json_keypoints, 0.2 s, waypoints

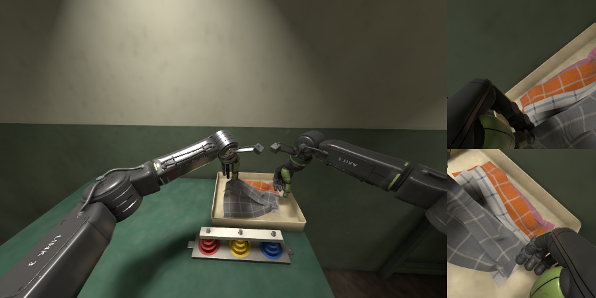R 572 -204 910, -35 8 -93, 93 14 -34, 46, tips 15 16 124, 21 77 125, 4 77 125, -12 78 122, -27 80 109. L 617 -24 937, -1 -6 -100, -99 11 0, 0, tips 16 -40 125, 22 -51 126, 8 -51 126, -12 -47 122, -27 -49 110. Base. Camera 116 2 1309, 90 4 -44, 4 -100 0
{"right": {"points": [614.6, -212.5, 1021.6, 541.4, -208.1, 921.0, 603.0, -198.9, 898.4], "thumb": [15.2, 16.1, 124.3], "index": [21.4, 77.2, 125.1], "middle": [3.9, 77.3, 125.0], "ring": [-12.4, 77.9, 121.6], "little": [-27.3, 80.1, 109.3]}, "left": {"points": [618.4, -16.1, 1056.7, 607.2, -22.5, 936.9, 627.0, -24.8, 936.9], "thumb": [16.2, -40.0, 124.8], "index": [22.0, -50.6, 125.8], "middle": [8.2, -50.7, 125.6], "ring": [-12.0, -47.4, 121.9], "little": [-27.3, -48.9, 109.6]}, "base": [0.0, 0.0, 0.000]}

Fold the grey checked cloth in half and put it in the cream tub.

{"right": {"points": [614.6, -212.5, 1021.7, 541.4, -208.0, 921.1, 602.9, -198.8, 898.6], "thumb": [15.3, 15.6, 124.5], "index": [21.4, 77.3, 125.0], "middle": [3.9, 77.2, 125.0], "ring": [-12.1, 78.2, 121.2], "little": [-27.2, 80.3, 109.3]}, "left": {"points": [619.3, -15.5, 1057.8, 608.4, -22.0, 938.1, 628.3, -24.3, 938.0], "thumb": [20.4, -81.3, 100.4], "index": [17.9, -25.5, 112.7], "middle": [4.7, -38.0, 118.8], "ring": [-12.5, -48.2, 121.9], "little": [-27.2, -48.9, 109.6]}, "base": [0.0, -0.2, 0.000]}
